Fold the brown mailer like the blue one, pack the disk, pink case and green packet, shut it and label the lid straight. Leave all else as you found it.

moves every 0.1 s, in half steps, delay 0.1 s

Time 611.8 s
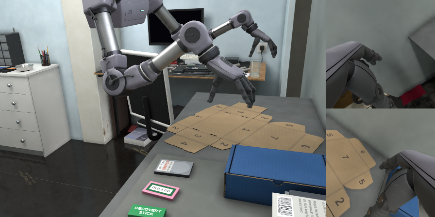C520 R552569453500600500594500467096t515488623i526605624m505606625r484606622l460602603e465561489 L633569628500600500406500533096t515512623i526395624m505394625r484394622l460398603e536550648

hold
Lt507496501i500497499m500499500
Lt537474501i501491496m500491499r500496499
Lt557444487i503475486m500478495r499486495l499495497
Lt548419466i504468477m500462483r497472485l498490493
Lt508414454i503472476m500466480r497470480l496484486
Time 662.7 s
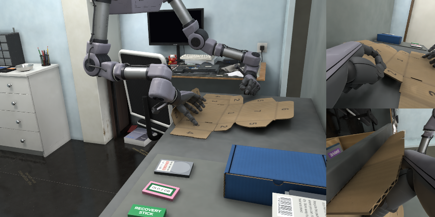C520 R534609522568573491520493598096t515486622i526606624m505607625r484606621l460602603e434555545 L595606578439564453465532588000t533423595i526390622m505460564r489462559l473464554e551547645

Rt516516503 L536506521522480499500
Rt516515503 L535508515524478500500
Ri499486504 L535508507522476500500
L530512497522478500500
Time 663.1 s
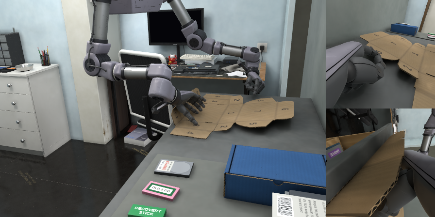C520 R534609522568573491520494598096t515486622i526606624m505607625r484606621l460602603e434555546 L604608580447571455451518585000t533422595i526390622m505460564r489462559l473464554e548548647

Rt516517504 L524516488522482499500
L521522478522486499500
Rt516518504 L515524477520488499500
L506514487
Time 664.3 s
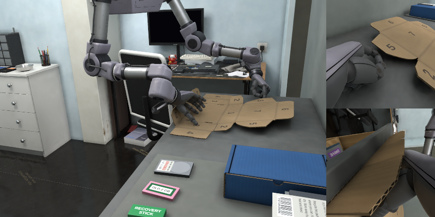C520 R534609522568573491520493598096t515487623i526606624m505607625r484606621l460602603e434555546 L607613571452579461441504581000t533422595i526390622m505460564r489462559l473464554e546549637

L482500477492502501500
L479500481486506500500
L477498485480510499500i500499499
Rt516520504 L476496490476512500500
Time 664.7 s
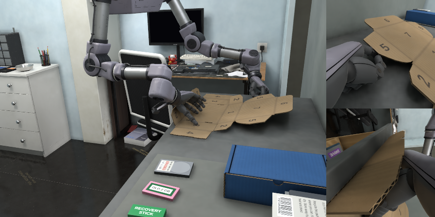C520 R534609522568573491520493598096t515487623i526606624m505607625r484606621l460602603e434555545 L603612566451575456444512582000t533422595i526390622m505460564r489462559l473464554e546549635

L472496492473514498500
L471494495475514496500
Ri498484504 L469494497479514495500
L471494498483514495500
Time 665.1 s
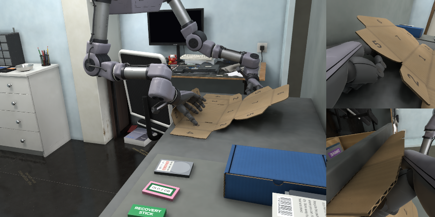C520 R534609522568573490521494598096t515487623i526606624m505607625r484606621l460602603e434555546 L597610563447567448453528584000t533422595i527389621m505460564r489462559l473464554e548548636

hold
L494500503496502499500i500501501
hold
Ri498483505
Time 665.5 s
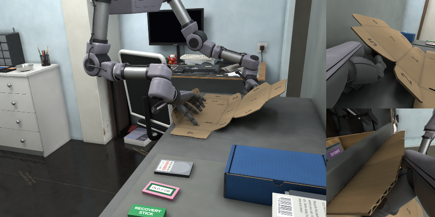C520 R534609522568573490521494598096t515487623i526607624m505607625r484606621l460602603e434555546 L595610563447565446456533584000t533422595i526390621m505460564r489462559l473464554e548548636

hold
hold
Ri498483504 L494502503
L494504503
Li500500499
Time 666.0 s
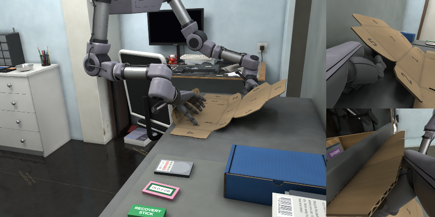C520 R534609522568573491520493598096t515486622i526604625m505607625r484606621l460602603e434555546 L595610563446565446456533584000t533422595i526390622m505460564r489462559l473464554e548548636

hold
Rt516522505
Rt516523505i499486503
L487494506496508501500i500499500
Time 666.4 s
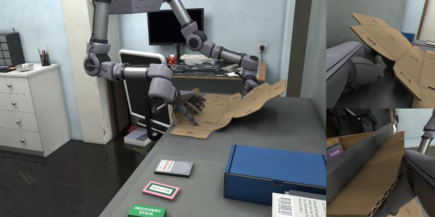C520 R534609522568573491520493598096t515486622i526604625m505607625r484606621l460602603e434555546 L595610563446565446456533584000t533422595i526391621m505460564r489462559l473464554e548548636

L472486513492518503500
L468480515493526505500
Ri499487503 L472478515495530507500
Rt516523505i499488503 L482474513501532508500
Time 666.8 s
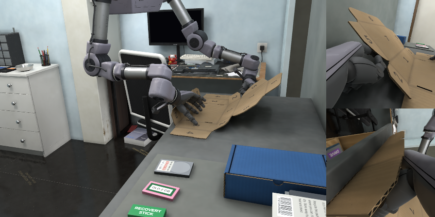C520 R534609522568573491520493598096t515486622i526604625m505607625r484606621l460602603e434555546 L590607565438561451467536587000t533422595i526390621m505460564r489462559l473464554e551546635

Ri499489503 L488472512509536505500
Ri499490502 L492470511510538500500
Ri499491502 L492474511508536497500i500501501
Ri499491502 L487478510501534492500
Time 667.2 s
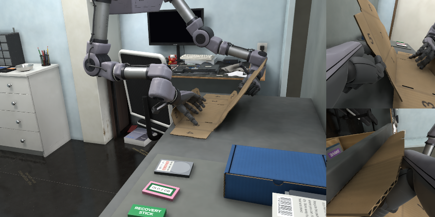C520 R534609522568573491520493598096t515487623i526605625m505607625r484606621l460602603e434555546 L587600568426562474492530595000t533423596i527389621m505460564r489462559l473464554e558540629

Rt516522504i499492502 L483482511494534487500t499498498
R492530503500500502500 L474486514492528489500
R492530503502500498500i499493502 L462488518493518495500t499496496i500501500
R491532506501500492500i499493502 L449494524496510499500t500496495i500502500
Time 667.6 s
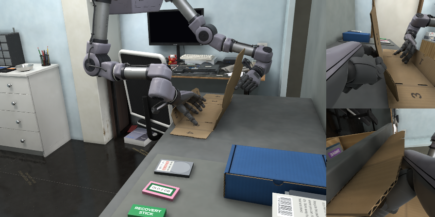C520 R534609522569572490520494598096t515487623i526605624m505607625r484606621l460602603e434555546 L582597571427566486512534593000t532424597i527388621m505460564r489462559l473464554e556541628

R491532506500500490500i499494501 L443498525t500496494
R491532506500500490500 L444504527t500495494i500503501
R493532505500500490500i499494501 L444510527t500495493
R493532505499500494500t516520504i499494501 L448520527
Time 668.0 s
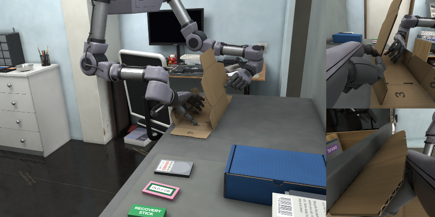C520 R534609522575565490520493598096t516488623i526606624m505607625r484606621l460602603e430554544 L573598575427567486514534593000t533423596i527387620m505460564r489462559l473464554e543550636

Ri499495501 L451526526t500496494
L461528522t500501501i500505502
Rt516517503i500497500 L474522516t500502504
Rt516516503i500498500 L485516510
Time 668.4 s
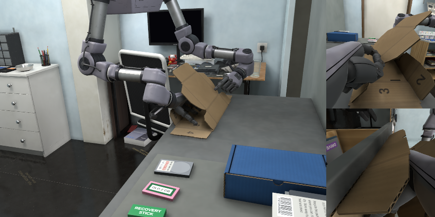C520 R534609521577563489520493598096t515490624i526605624m505607625r484606621l460602603e429554544 L564602579426566486514535593000t533420591i527388621m505460564r489462559l473464554e537553639

Rt517515503 L489512510i499506502
Ri500499500 Lt500501501i499507503
Rt516514503i500500499
Li499508504
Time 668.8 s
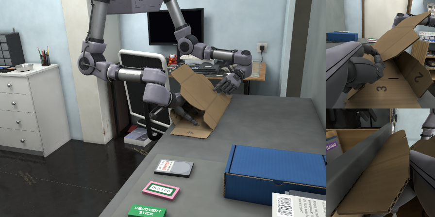C520 R534609521577563489519493598096t515490624i526605624m505607625r484606621l460602603e429554544 L564603579426566485513536592000t533422595i527386620m505460564r489462559l473464554e537553640

Rt516513503i500501499 Li499510504
Ri500502499
Rt516512503 Li499511504
Rt516511502i500503498
R497530509503502504500t516510502l500501499 Li499511504
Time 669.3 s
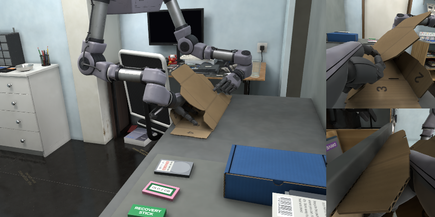C520 R534609521577563489519493598096t515491624i526605624m505607625r484606621l460602603e429554544 L564603579426566485513536592000t533422595i527387620m505460564r489462559l473464554e537553640

Rt515509502i500504498 L489508508i499512504
Rt515507502
Rt515506502i501505498
Rt515505501i501506497
Rt515503501l499502499
Rt515502501i501507497
Rt514498500
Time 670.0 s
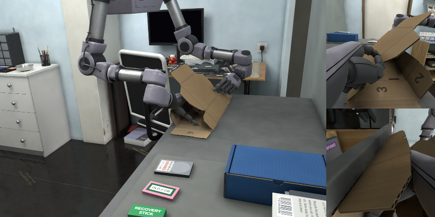C520 R534609521578562491518492598096t515491623i526605624m505607625r484606621l460602603e429554543 L564602579426566484513536592000t533422595i527388621m505460564r489462559l473464554e536553640

Rt514495498i501508496l500502499 Li499512503
Rt514492497i501508496
Ri501509496 Li499513503
R495528507 Li499513504
Rl499503498
Ri501510495 Li499513504
Ri501510495
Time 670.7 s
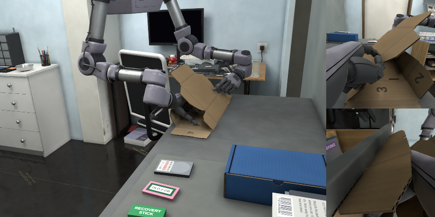C520 R534609522578562490519492598096t515489622i526606624m505607625r484606621l460602603e429554543 L564602579426566484513536592000t533422595i527389621m505460564r489462559l473464554e536553640

Ri501510495 Li499514504
Li499514505
Ri501511495 Li499515505
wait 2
Ri501510495 L518490501506502499500
L549472492506500499500
L574470482i499511503
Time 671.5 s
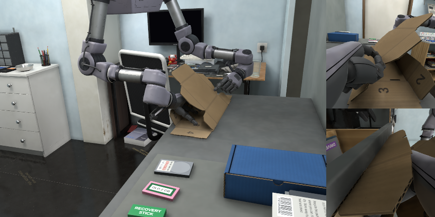C520 R534609522577562490519492598096t515488622i526609623m505607625r484606621l460603603e430554544 L568600578426566485512535593000t533422595i525400625m505460564r489462559l473464554e540551638

Rt514495498i501507496l500501500 L579482473i500503501
Rl500499500 L567496475500500498500i500500499
Ri501506497l500499501 L550506482i500497499
L540512486502498498500i501493498
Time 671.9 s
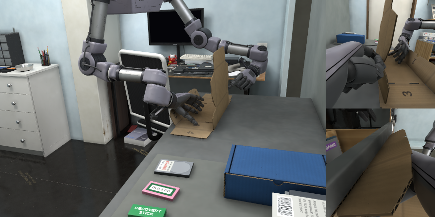C520 R534610522577563489519493598096t515488622i526610623m505607625r484606621l460602603e430554544 L583598573426566485512535593000t533422595i525402624m505460564r489462559l473464554e557541629

Ri501505497 L537514490504496499500i501492498
L531516505507484505500i501491498
R493524505i500504498 L528520524511472508500i501494498
R495512507501500508500 L526520551510472511500
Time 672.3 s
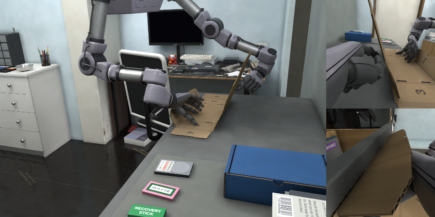C520 R534609522577563489519493598096t515488622i526609623m505607625r484606621l460602603e430554544 L590601573426565480501530595000t533422595i526391622m505460564r489462559l473464554e566533626

R499498504502498512500 L529508568506480509500i500499499
R501478504502500514500i500504498 L536496583505490503500
R500462500504500514500i500502499 L532492584504496499500
R500460500504502510500t501500500i500498501 L518490560502500489500
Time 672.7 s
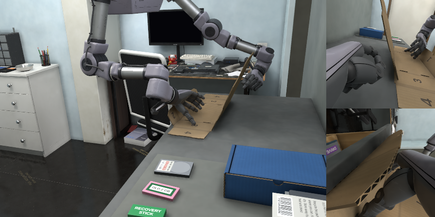C520 R534605523571570491519493598096t528483620i526609623m505607625r484606621l460602603e432555545 L597601588426563475491527596000t533422595i526390621m505460564r489462559l473464554e568533636

R499466496501504506500t492503502i500497501 L501486532501502484500
R492474499501506506500t490504503 L485486521501504482500
R494474499501506506500t490503501 L487486518503504479500
R495464497501506508500 L485480523503504469500
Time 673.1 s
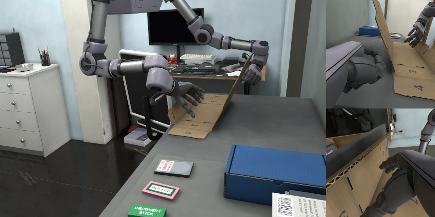C520 R533598522567573489523493597096t518487623i526606624m505607625r484606621l460602603e430554546 L597598594435573478497526597000t533422595i526390621m505460564r489462559l473464554e557543648

R491452495504508510500 L476474528504504461500
R483448495504512512500 L468470529506504459500
R481454493506516511500 L472470527506504459500
R471468484512522512500 L482478517502502471500
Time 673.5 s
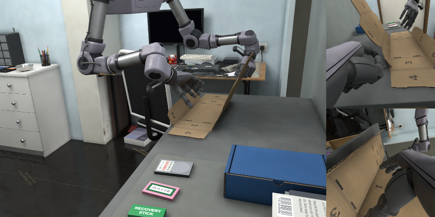C520 R530588521560579486531492595096t515488623i526606624m505607625r484606621l460602603e427553544 L592592601460590483507521598000t533422595i526390621m505460564r489462559l473464554e543549663

R455484475519532515500 L491490507
R447496470523538515500
R447498470525540514500
R445498472525542514500
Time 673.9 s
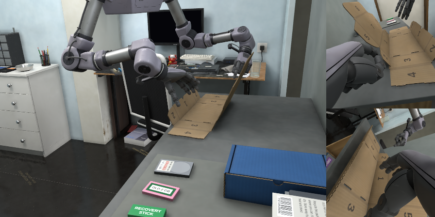C520 R519586515547587485556483581096t515488623i526606624m505607625r484606621l460602603e411545533 L591591602464592483508521597000t533422595i526390621m505460564r489462559l473464554e540549666

R447496474523540515500
R463496484518528511500
R485498492
hold
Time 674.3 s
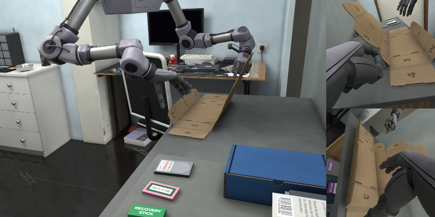C520 R511585511537592488573479566096t515488623i526606624m505607625r484606621l460602603e401536525 L591591602464592483508521597000t533422595i526390621m505460564r489462559l473464554e540549666

hold
hold
hold
R500500500500502500500
L501500496
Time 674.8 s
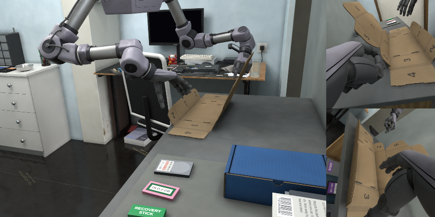C520 R511586511537592488573479565096t515488623i526606624m505607625r484606621l460602603e401536526 L591591602464592483508521597000t533422595i526390621m505460564r489462559l473464554e540549666

hold
hold
hold
L500500500
hold
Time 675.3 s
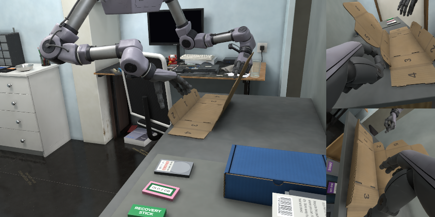C520 R511586511537592488573479565096t515488623i526606624m505607625r484606621l460602603e401536526 L592591601464592483508521597000t533422595i526390621m505460564r489462559l473464554e541549665

hold
Rt501500500
Rt519510503i501508497m500504499r500501500
Rt549540496i502521489m500517496r499509497l500502499
Rt557570478i503528482m500531489r499514494l498508494
Rt532587459i503525480m500533485r497529483l497514488
Rt491577456i502516485m500523486r497525484l497515486
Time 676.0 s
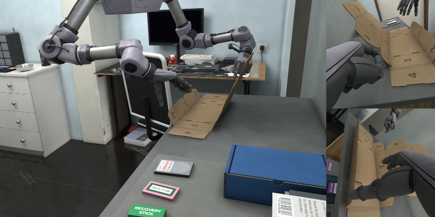C520 R511586511537592488573479565075t575541611i529630611m505633618r483619617l459607600e401536526 L592591601464592483508521597000t533422595i526390621m505460564r489462559l473464554e541549665

Ri501507492m500513489r498519485l497512488
Rt483518491m500507492l499506494
Rt492502502i500499500m500493506r500501499
Rt494492511i499490508m500443523r503473517l502491507
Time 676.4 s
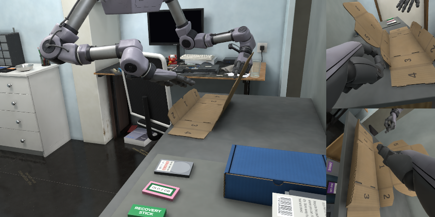C520 R511586511537592488573479565027t559602575i530638604m505651604r480643599l457618590e401536526 L592591601464592483508521597000t533422595i526390621m505460564r489462559l473464554e541549665

Rt489485515i498480514m500399498r508419514l510452515
Rt481481515i498482511m500408453r508401472l516423489
Rt481485509i499489505m500453443r505433443l513435454
Rt488491504r501478453l505471453
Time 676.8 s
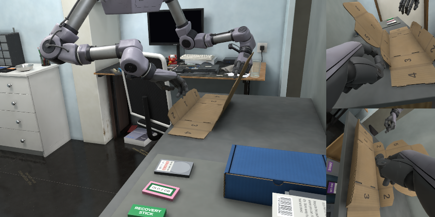C520 R511586511537592488573479565000t542585593i527613621m505542587r489544595l471548594e401536526 L592591601464592483508521597000t533422595i526390621m505460564r489462559l473464554e541549665

Rt495495502i500500499
Rt498498502i500500499m500500494r500500494
Ri500502498m500501495r500501495l500501496 B499498501
Rt499500499i500503498 B494491506
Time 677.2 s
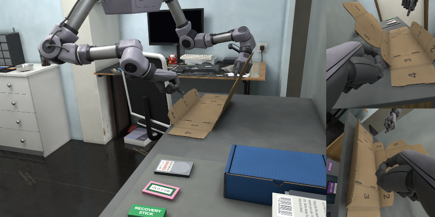C520 R511586511537592488573479565000t534578596i526607624m505540566r489537562l473535557e401536526 L592591601464592483508521597000t533422595i526390621m505460564r489462559l473464554e540549665

B485480514
B476468522
B470459527
B468455530
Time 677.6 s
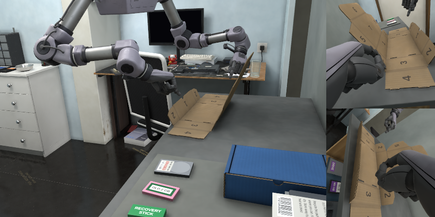C520 R504586509538592489570479568000t533578595i526607624m505540564r489538559l473536554e392536516 L581591602465592481504521598000t533422595i526390621m505460564r489462559l473464554e523549663

B470458528
B476468522
B485480514
hold
